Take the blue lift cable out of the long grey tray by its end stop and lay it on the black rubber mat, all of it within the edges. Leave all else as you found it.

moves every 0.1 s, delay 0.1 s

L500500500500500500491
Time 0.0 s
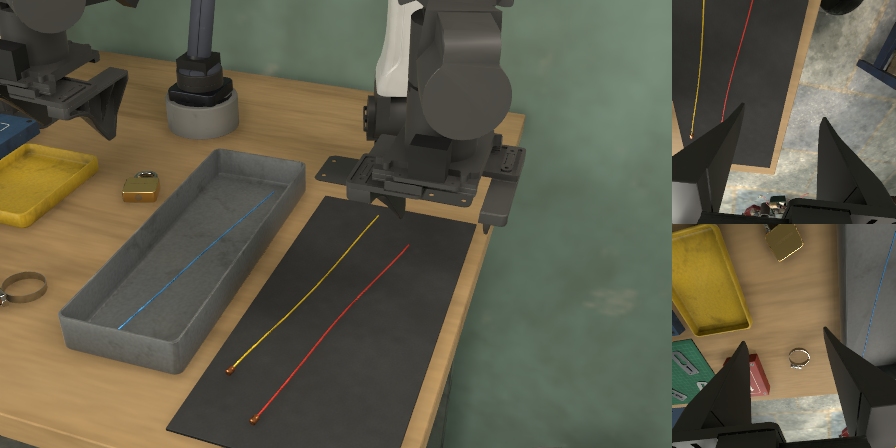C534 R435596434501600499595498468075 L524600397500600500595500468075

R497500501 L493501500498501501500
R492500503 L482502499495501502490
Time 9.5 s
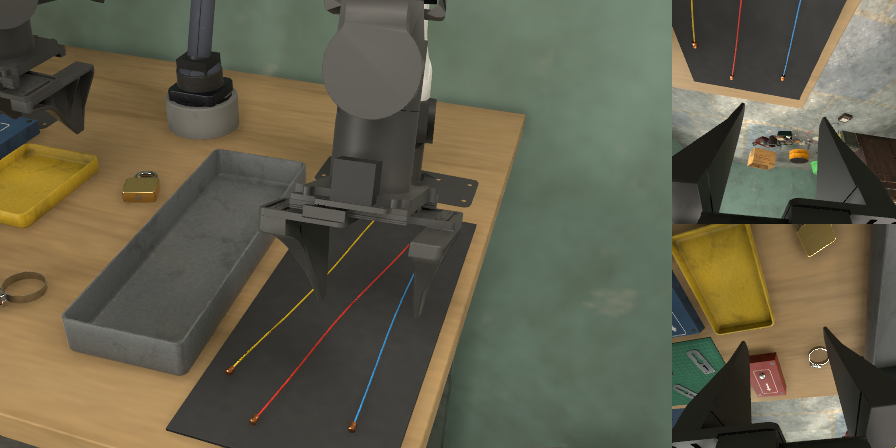C534 R425596437501600499595499468075 L506601367489592463595500470075

hold
L500499500
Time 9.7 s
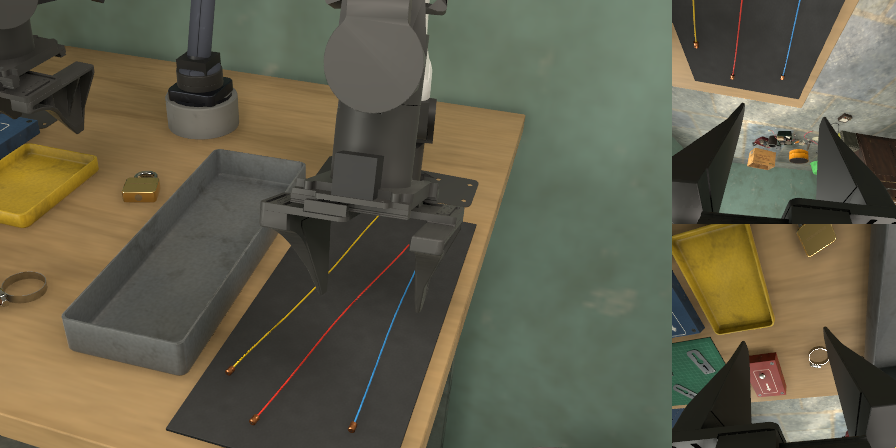C534 R425596437501600499595499468075 L506600368489592463595500470075

hold
hold
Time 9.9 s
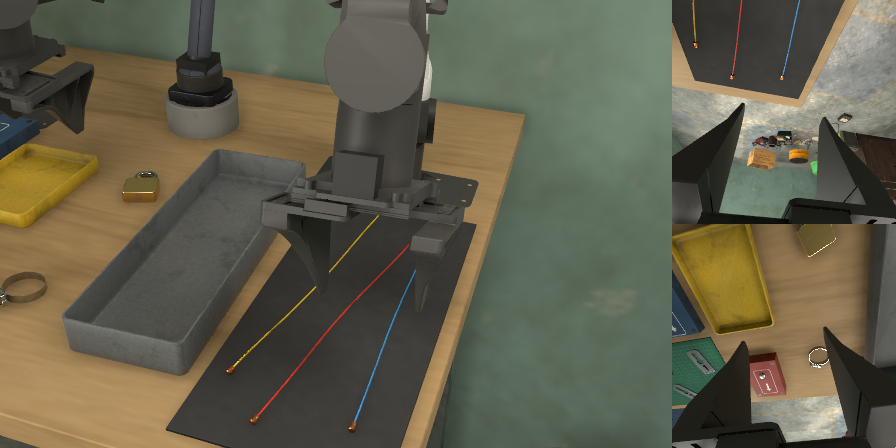C534 R425596437501600499595499468075 L506600368489592463595499470075

hold
hold
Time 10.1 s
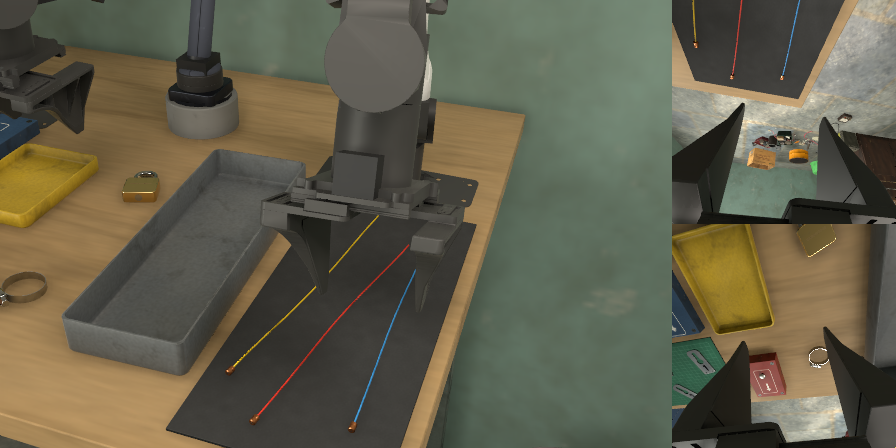C534 R425596437501600499595499468075 L506600368489592463595499470075

hold
hold
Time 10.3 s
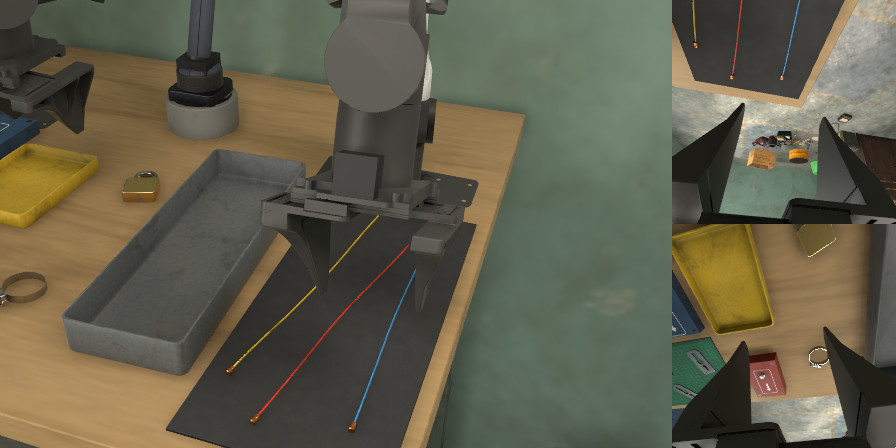C534 R425596437501600499595499468075 L506600368489592463595499470075

done
